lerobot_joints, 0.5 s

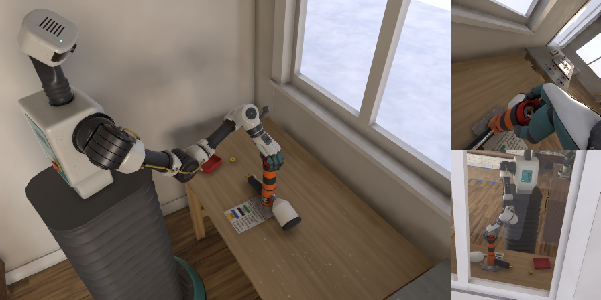R joints 37 -5 66 -42 -98 79, 555 -290 260, -1 0 -100, 11 -99 0, 49, tips 16 15 124, 21 79 126, 4 80 126, -12 73 122, -27 75 109. Torso joints 454. Base. Camera -225 -914 1213, 49 56 -66, 72 -69 -5
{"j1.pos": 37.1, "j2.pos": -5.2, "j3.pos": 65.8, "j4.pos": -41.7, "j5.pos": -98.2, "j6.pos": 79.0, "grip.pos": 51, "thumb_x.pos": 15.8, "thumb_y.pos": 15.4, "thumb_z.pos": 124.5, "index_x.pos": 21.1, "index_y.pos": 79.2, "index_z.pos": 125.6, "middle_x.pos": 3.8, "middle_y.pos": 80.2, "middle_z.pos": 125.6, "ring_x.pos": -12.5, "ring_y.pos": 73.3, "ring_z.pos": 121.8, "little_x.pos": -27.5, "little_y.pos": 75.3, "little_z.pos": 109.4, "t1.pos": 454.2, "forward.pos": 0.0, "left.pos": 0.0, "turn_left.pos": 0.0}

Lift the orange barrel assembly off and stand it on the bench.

{"j1.pos": 23.9, "j2.pos": 4.6, "j3.pos": 92.9, "j4.pos": -6.6, "j5.pos": -81.7, "j6.pos": 16.9, "grip.pos": 36, "thumb_x.pos": 18.1, "thumb_y.pos": 53.9, "thumb_z.pos": 112.5, "index_x.pos": 20.1, "index_y.pos": 54.4, "index_z.pos": 120.1, "middle_x.pos": 4.6, "middle_y.pos": 65.2, "middle_z.pos": 122.5, "ring_x.pos": -12.6, "ring_y.pos": 68.3, "ring_z.pos": 121.2, "little_x.pos": -27.4, "little_y.pos": 73.8, "little_z.pos": 109.4, "t1.pos": 454.2, "forward.pos": -0.1, "left.pos": -0.1, "turn_left.pos": 0.0}
